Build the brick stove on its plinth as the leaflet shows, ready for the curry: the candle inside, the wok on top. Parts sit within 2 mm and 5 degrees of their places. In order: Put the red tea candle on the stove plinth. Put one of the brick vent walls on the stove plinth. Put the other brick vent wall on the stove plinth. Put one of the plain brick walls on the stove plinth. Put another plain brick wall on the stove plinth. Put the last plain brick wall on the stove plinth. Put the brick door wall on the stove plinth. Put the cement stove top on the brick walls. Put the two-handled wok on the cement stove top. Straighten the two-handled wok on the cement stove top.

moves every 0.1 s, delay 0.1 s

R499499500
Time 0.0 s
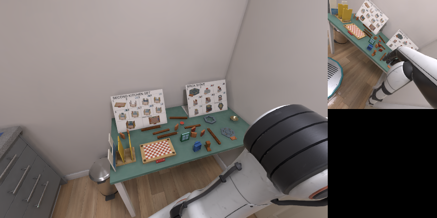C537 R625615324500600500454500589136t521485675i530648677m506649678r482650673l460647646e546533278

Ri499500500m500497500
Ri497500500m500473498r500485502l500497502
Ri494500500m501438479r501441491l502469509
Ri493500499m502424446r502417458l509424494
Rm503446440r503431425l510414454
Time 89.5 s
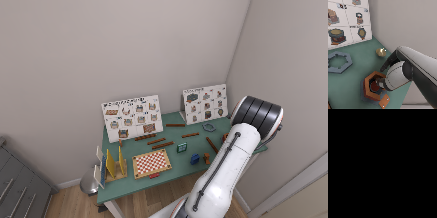C538 R628679414486598515573500569013t521542677i522591678m509562604r486557593l469556583e562553317

hold
R499495500t500495500i499505500l501499501
R499488500t500491500i499509500
R494479500499499499500i500508500
R485470501497497497500
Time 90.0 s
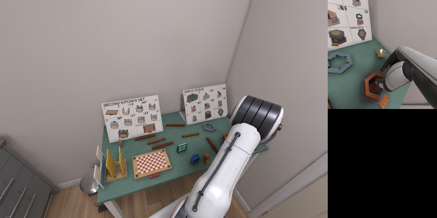C538 R628676414486598515573500569022t521536677i521597678m509562605r486557594l470555585e560551316

R471469503495495495500
R457475505494493495500
R450483506494493496500
R448487506494495498500
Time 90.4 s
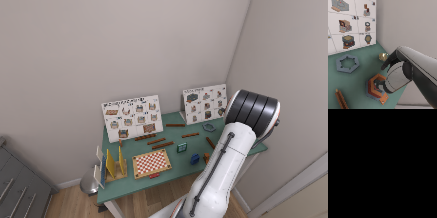C538 R614664415492599508567500574026t521533677i522600678m509562605r486557594l470555585e549544312

R447489506495496499500
R446491506496497499500
R446492505496498500500
R446493505497499501500
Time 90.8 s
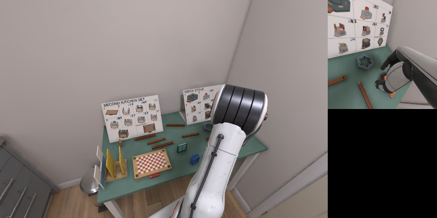C538 R592660417495600501563503577026t521533677i522600678m509562605r486557594l470555585e538539309

R447494504497500501500
R446495503497501500500
R446496503497501500500
R446497502498501500500
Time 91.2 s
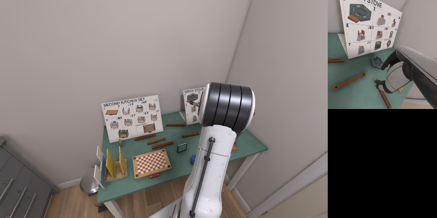C538 R569658419495600497564505576026t521533677i522600678m509562605r486557594l470555585e530537308

R446498501498502500500
R446499500498502500500
R446499500499503500500
R447499499499503500500
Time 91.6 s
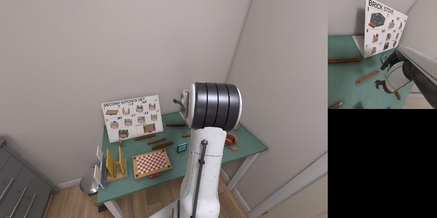C538 R543657419497600495568506573026t521533677i522600678m509562605r486557594l470555585e523536307

R447499498499503500500
R447500497499503500500
R447501497499504500500
R448502496499504500500
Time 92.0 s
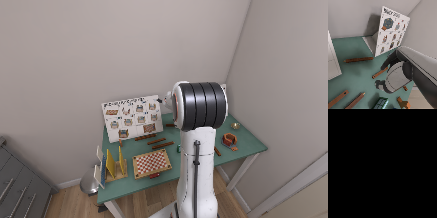C538 R523657419498600495571505570026t521533677i522600678m509562605r486557594l470555585e515537308

R447503495500504500500
R448502495500504500500
R448503493500504500500
R448503493500504500500
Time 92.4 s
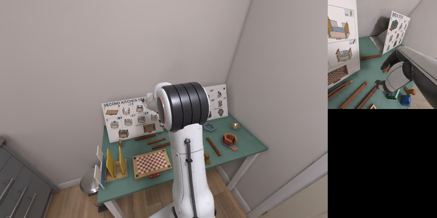C538 R500658417499600496576503565026t521533677i522600678m509562605r486557594l470555585e507539311

R449504492500504500500
R449503492500504500500
R449504491500504500500
R450504490500504500500
